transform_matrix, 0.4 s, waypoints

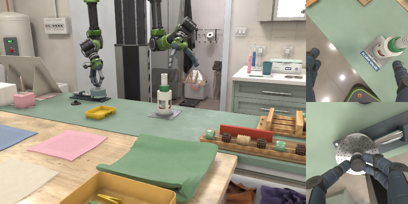R 383 -95 104, -1 -1 -100, -54 -84 1, 19, tips 0 -19 145, 12 17 146, -12 18 146. L 486 433 239, 44 23 -87, 47 -88 0, 126, tips 0 75 145, 12 -74 147, -12 -74 147. Base. Camera 1931 543 465, -94 -18 -28, -18 98 -2
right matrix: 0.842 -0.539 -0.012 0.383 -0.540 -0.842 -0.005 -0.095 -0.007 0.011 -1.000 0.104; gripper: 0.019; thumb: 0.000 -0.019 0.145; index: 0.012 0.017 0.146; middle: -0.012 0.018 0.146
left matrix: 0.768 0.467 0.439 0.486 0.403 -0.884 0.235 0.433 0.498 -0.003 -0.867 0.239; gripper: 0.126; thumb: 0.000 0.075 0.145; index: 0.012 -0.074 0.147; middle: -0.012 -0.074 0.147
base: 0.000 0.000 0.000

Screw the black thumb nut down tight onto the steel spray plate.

right matrix: 0.844 -0.536 0.000 0.383 -0.536 -0.844 -0.006 -0.094 0.003 0.005 -1.000 0.104; gripper: 0.021; thumb: 0.000 -0.020 0.145; index: 0.012 0.018 0.146; middle: -0.012 0.019 0.146
